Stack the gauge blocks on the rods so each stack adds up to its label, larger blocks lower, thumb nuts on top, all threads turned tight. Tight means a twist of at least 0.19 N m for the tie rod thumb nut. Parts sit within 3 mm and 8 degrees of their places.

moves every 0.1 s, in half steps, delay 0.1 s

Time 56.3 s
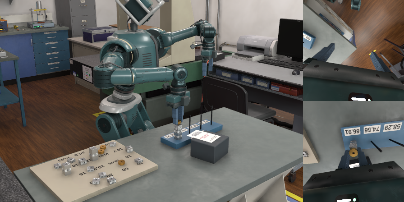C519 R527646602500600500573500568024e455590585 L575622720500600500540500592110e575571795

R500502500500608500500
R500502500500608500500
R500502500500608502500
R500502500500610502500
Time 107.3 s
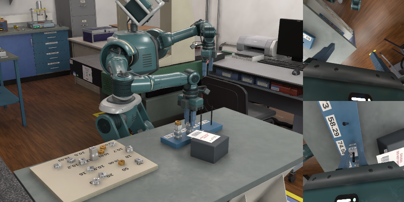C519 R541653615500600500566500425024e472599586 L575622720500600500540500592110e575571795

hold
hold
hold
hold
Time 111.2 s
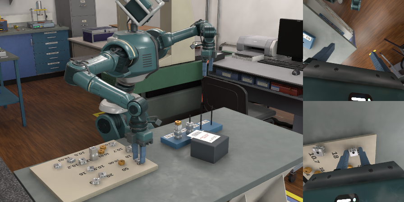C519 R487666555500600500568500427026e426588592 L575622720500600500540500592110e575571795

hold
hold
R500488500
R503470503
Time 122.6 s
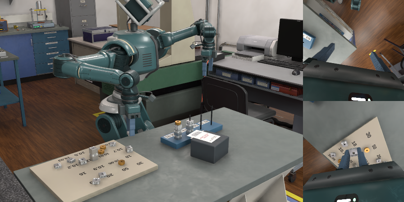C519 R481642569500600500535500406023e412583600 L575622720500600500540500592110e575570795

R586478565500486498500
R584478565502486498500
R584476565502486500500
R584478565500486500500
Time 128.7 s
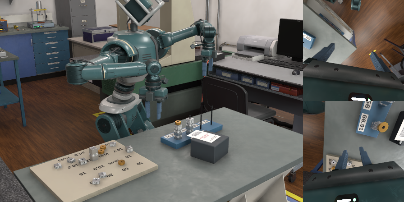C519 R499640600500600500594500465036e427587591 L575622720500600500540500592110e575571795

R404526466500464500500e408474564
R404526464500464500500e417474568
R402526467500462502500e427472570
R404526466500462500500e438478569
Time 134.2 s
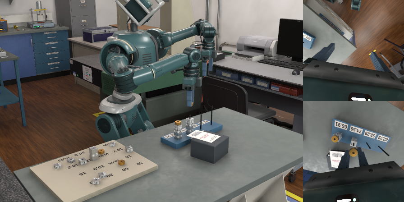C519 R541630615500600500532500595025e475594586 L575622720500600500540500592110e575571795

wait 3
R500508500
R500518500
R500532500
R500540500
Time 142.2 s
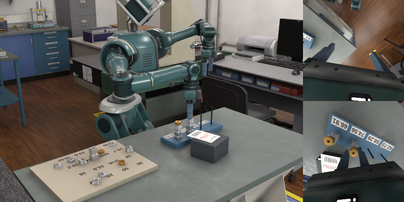C519 R541644615500600500517500599025e473599586 L575622720500600500540500592110e575571795

R500500500500498500500
hold
hold
R500500500500544500500
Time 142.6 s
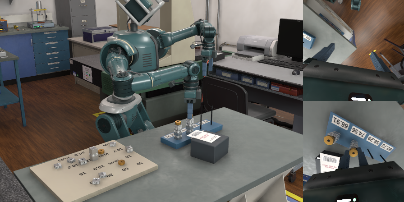C519 R541644615500600500516500599025e473599586 L575622720500600500540500592110e575571795

R500500500500588500500
R500500500500604500500
R500500500500604500500
R500500500500604500500
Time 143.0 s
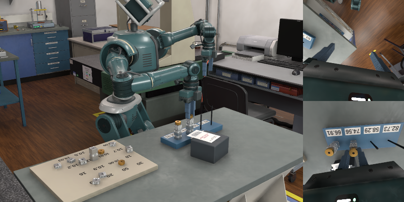C519 R542644615500600500570500571025e473599587 L575622720500600500540500592110e575571795

R500500500500604500500e498496498
R500500500500604502500
R500500500500604502500
R500500500500604500500
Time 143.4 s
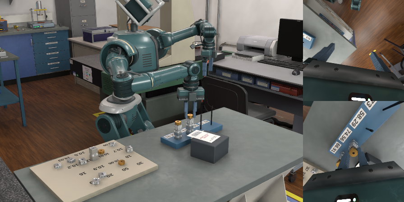C519 R542644615500600500600500501025e473599587 L575622720500600500540500592110e575571795

R500500500500604500500
R500500500500604500500
R500500500500604500500
R500500500500604502500
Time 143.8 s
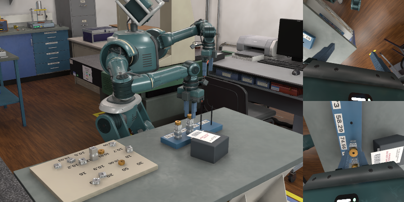C519 R542644615501600500571500430025e473600587 L575622720500600500540500592110e575571795

R500500500500604502500
R500500500500604500500
R500500500500604500500e500496500
R500500500500604500500
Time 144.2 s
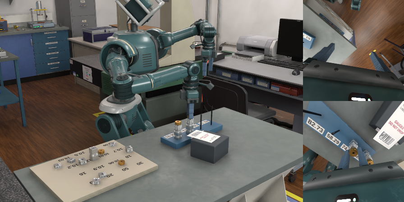C519 R542644615500600500501500400025e473601587 L575622720500600500540500592110e575571795

R500500500500604500500
R500500500500604502500
R500500500500604502500
R500500500500604500500
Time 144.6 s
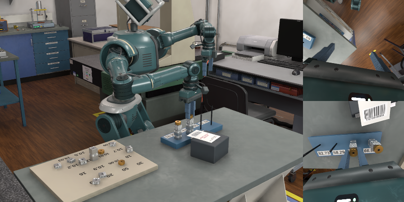C519 R542644615500600500430500429025e473601587 L575622720500600500540500592110e575571795

R500500500498604500500
R500500500498604502500
R500498500500604502500e502498500
R500498500500604500500
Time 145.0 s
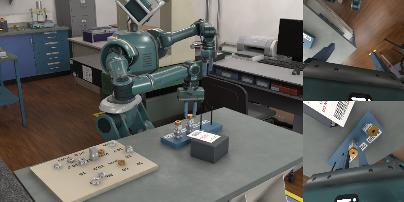C519 R542644615500600500400500500025e473603587 L575622720500600500540500592110e575571795

R500498500500604500500
R500498500500604500500
R500498500500598500508
R500498500500562500500
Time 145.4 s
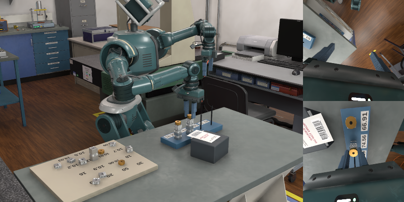C519 R542644615500600500429500570025e473603587 L575622720500600500540500592110e575571795

R500498500500516500510
R500498500500462500507
R500500500500418500500
R500502500500398500500
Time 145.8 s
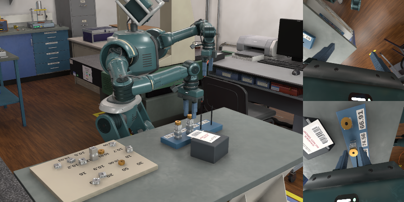C519 R542644615500600500427500568032e473603587 L575622720500600500540500592110e575571795

R500502500500396500500
R500500500500398500500
R500500500500398500500e500490498
R500500500500396500500
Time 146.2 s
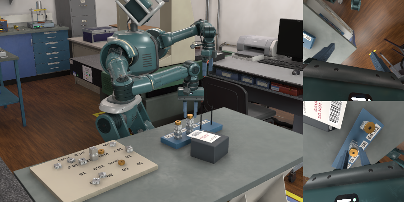C519 R542644615500600500400500496032e473603587 L575622720500600500540500592110e575571795

R500500500500396500500
R500500500500396500500
R500500500500396500500
R500500500502396500500
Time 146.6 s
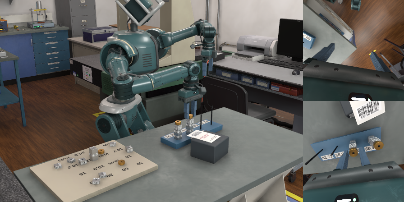C519 R542644615500600500432500427032e473601587 L575622720500600500540500592110e575571795

R500500500502396500500
R500500500500398498500
R500500500500398498500
R500500500500396500500
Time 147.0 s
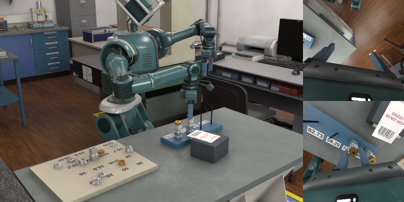C519 R542644615500600500503500400032e473601587 L575622720500600500540500592110e575571795

R500500500500396500500
R500500500500396500500e500490498
R500500500500396500500
R500498500500396500500
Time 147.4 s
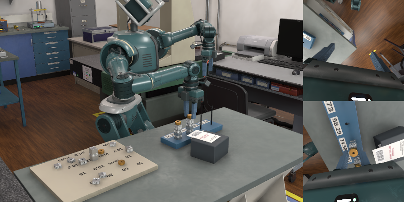C519 R542644615500600500573500432032e473600587 L575622720500600500540500592110e575571795

R500500500502398500500
R500500500502398500500
R500500500500396500500
R500500500500396500500
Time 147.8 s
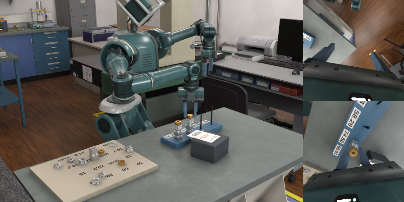C519 R542644615500600500600500503032e473600587 L575622720500600500540500592110e575571795

R500500500500396500500
R500500500500396500500
R500500500500396500500
R500500500500398500500
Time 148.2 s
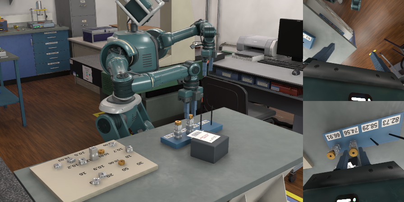C519 R542644615500600500568500573032e473599587 L575622720500600500540500592110e575571795

R500500500500404500496
R500500500500438500500
R500500500500476500490
hold
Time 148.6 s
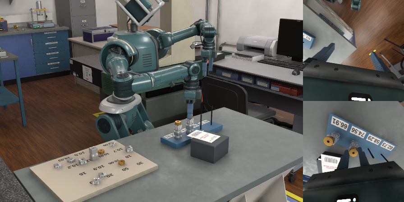C519 R542644615500600500518500598025e473599587 L575622720500600500540500592110e575571795

R500500500500498500500
hold
hold
R500500500500544500504e498494498
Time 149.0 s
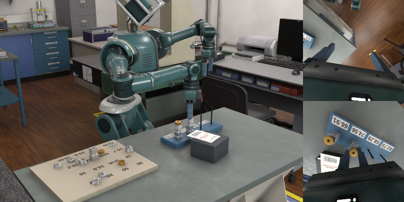C519 R542644615500600500517500599025e473599587 L575622720500600500540500592110e575571795

R500500500500588500500
R500500500500604500500
R500500500500604500500
R500500500500604500500
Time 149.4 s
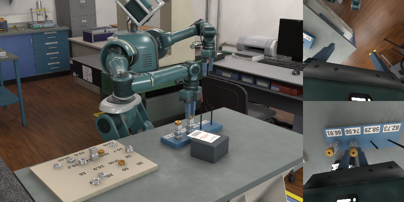C519 R542644615500600500571500570025e473599587 L575622720500600500540500592110e575571795

R500500500500602500500
R500500500500602500500
R500500500500604500500
R500500500500604500500e500496500
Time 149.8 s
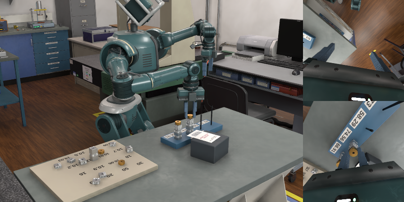C519 R542644615500600500600500500025e473600587 L575622720500600500540500592110e575571795

R500500500500604500500
R500500500500604502500
R500500500500604502500
R500500500500604500500
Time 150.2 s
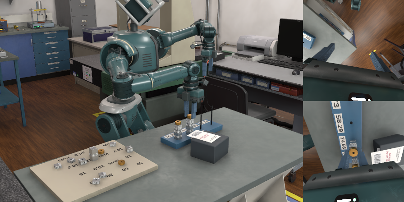C519 R541644615500600500571500429025e473600587 L575622720500600500540500592110e575571795

R500500500500604500500
R500498500500604500500
R500498500500604500500
R500498500500604502500
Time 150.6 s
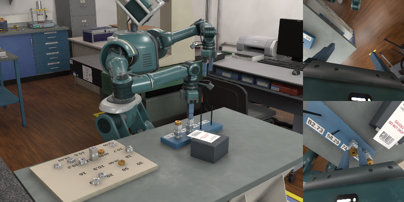C519 R541644615500600500500500400025e473601587 L575622720500600500540500592110e575571795

R500498500500604502500e502496500
R500498500498604500500
R500498500498604500500
R500498500500604500500
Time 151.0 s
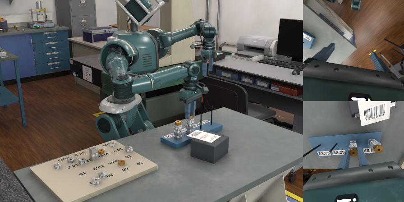C519 R542644615500600500429500429025e473601587 L575622720500600500540500592110e575571795

R500498500500604500500
R500498500500604500500
R500498500500604502500
R500498500500604502500
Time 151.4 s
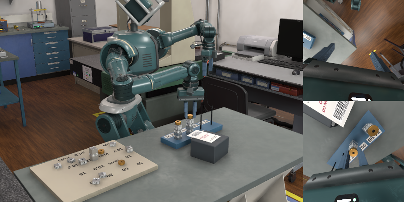C519 R542644615500600500400500500025e473602587 L575622720500600500540500592110e575571795

R500498500500602500500
R500498500500602500500e498496498
R500498500500598500508
R500498500500562500500
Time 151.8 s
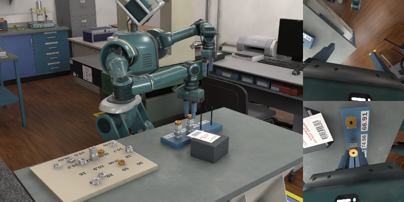C519 R542644615500600500429500570025e473603587 L575622720500600500540500592110e575571795

R500498500500516500510
R500498500500462500507
R500500500500418500500
R500502500500400500500
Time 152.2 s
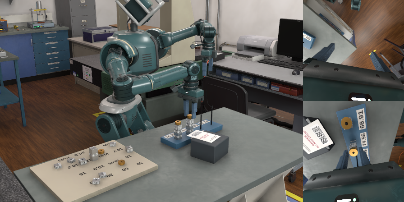C519 R542644615501600500426500568032e473603587 L575622720500600500540500592110e575571795

R500500500500396500500
R500500500500396500500
R500500500500396500500
R500500500500396500500
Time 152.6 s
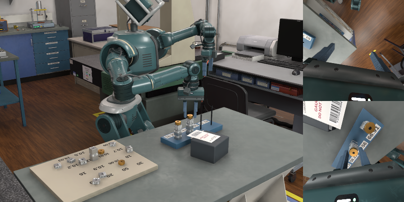C519 R542644615500600500400500496032e473602587 L575622720500600500540500592110e575571795

R498500500500396500500
R498500500500396500500
R500500500500398498500
R500500500500398498500e498490498
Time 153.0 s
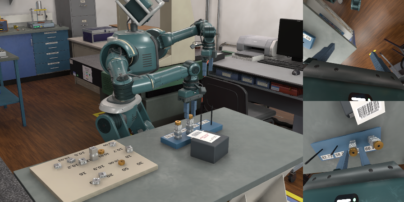C519 R541644615500600500432500426032e473602587 L575622720500600500540500592110e575571795

R500500500500396500500
R500500500500396500500
R500502500500396500500
R500500500500396500500
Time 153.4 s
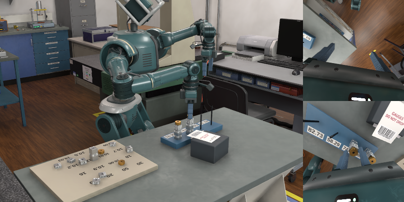C519 R541644615500600500504500400032e473601587 L575622720500600500540500592110e575570795

R500500500500398500500
R500500500500398500500
R500500500502396500500
R500500500502396500500
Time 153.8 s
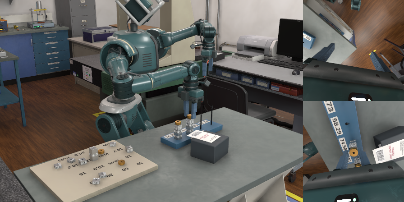C519 R541644615500600500573500432032e473600587 L575622720500600500540500592110e575571795

R500500498500396500500
R500500500500396500500
R500500500500398500500
R500500500500398500500
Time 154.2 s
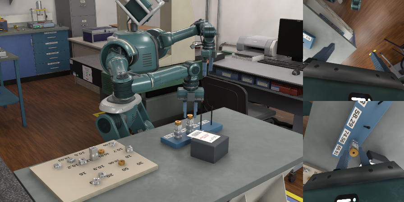C519 R541644615500600500600500504032e473600587 L575622720500600500540500592110e575571795

R500498500500396500500e500490498
R500498500500396500500
R500500500502396500500
R500502500502396500500
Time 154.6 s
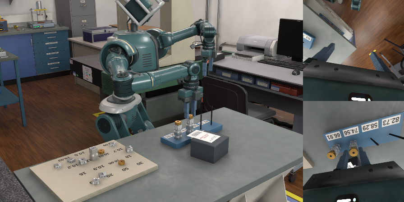C519 R541644615500600500568500573032e473599587 L575622720500600500540500592110e575571795

R500500500500404500496
R500500500500440500500
R500500500500476500490
R500500500500494500500
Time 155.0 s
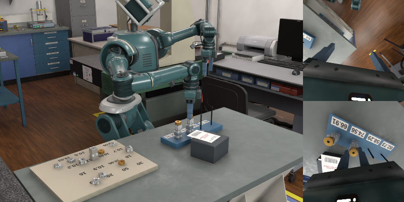C519 R541644615500600500519500598025e473599587 L575622720500600500540500592110e575571795

R500500500500498500500
hold
hold
R500500500500544500504
R500500500500588500500
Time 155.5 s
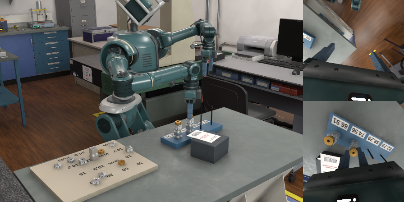C519 R541644615500600500517500599025e473599587 L575622720500600500540500592110e575571795

R500500500500602500500
R500500500500602500500
R500500500500604500500e500498500
R500500500500604500500
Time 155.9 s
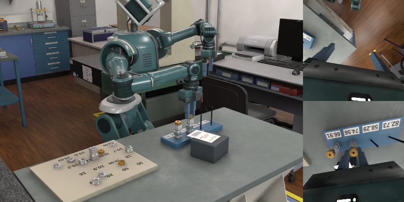C519 R541644615500600500577500564025e473600587 L575622720500600500540500592110e575571795

R500500500500604500500
R500500500500604502500
R500500500500604502500
R500500500498604502500
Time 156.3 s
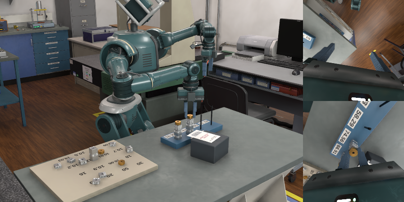C519 R542644615500600500600500490025e473600587 L575622720500600500540500592110e575571795

R500500500498604500500
R500500500500604500500e500498500
R500500500500604500500
R500500500500604500500
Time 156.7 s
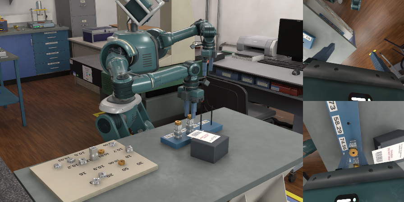C519 R542644615500600500563500423025e473600587 L575622720500600500540500592110e575571795

R500500500500604500500
R500500500500604500500
R500500500500604500500
R500500500500604500500
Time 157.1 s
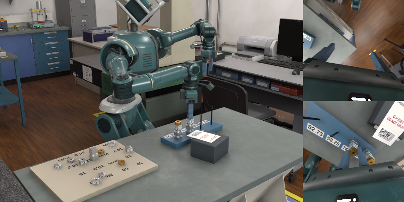C519 R542644615500600500490500400025e473601587 L575622720500600500540500592110e575571795

R500500500500602500500e498496498
R500500500500602502500
R500500500500604502500
R500500500500604500500
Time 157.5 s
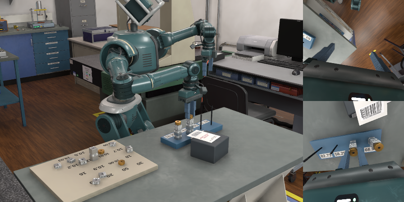C519 R542644615500600500423500436025e473601587 L575622720500600500540500592110e575571795

R500500500498604500500
R500498500500604500500
R500498500500604500500
R500498500500604500500
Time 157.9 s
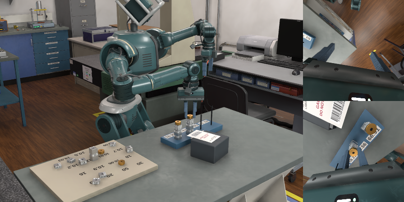C519 R542644615500600500400500509025e473602587 L575622720500600500540500592110e575571795

R500498500500604502500
R500498500500596502508e502498500
R500498500500562500500
R500498500500516500510
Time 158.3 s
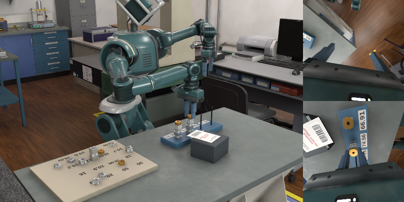C519 R541644615500600500435500576025e473603587 L575622720500600500540500592110e575571795

R500498500500462500507
R500500500500418500500
R500502500500400500500
R500502500500396500500
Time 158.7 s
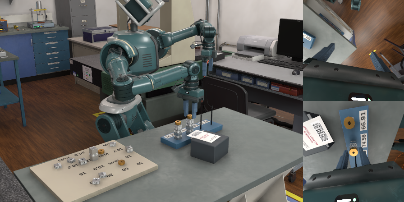C519 R542644615500600500420500560032e473603587 L575622720500600500540500592110e575571795

R500500500500396500500
R500500500500396500500
R500500500500396500500
R500500500502398500500
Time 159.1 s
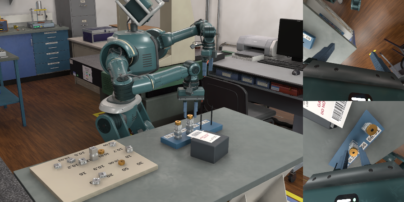C519 R542644615500600500401500486032e473602587 L575622720500600500540500592110e575571795

R500500500502398500500
R500500500500396498500e498490498
R500500500500396498500
R500500500500396500500
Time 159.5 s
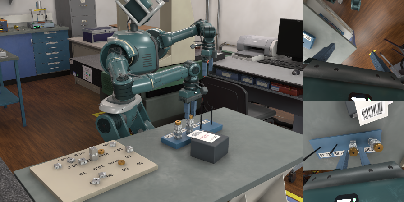C519 R542644615500600500440500420032e473601587 L575622720500600500540500592110e575571795

R500500500500396500500
R500500500500396500500
R498500500500396500500
R500500500500398500500
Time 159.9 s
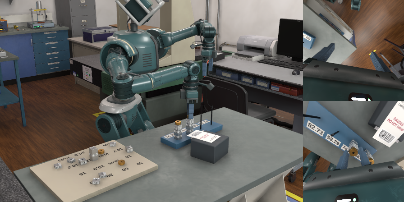C519 R542644615500600500514500401032e473601587 L575622720500600500540500592110e575571795

R500500500500398500500
R500500500502396500500
R500500500502396500500
R500500500500396500500
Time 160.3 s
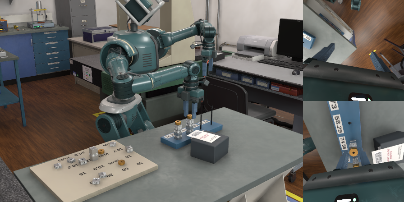C519 R541644615500600500580500440032e473600587 L575622720500600500540500592110e575571795

R500500500500396500500
R500500500500396500500e500490498
R500500500500398498500
R500500500502398500500
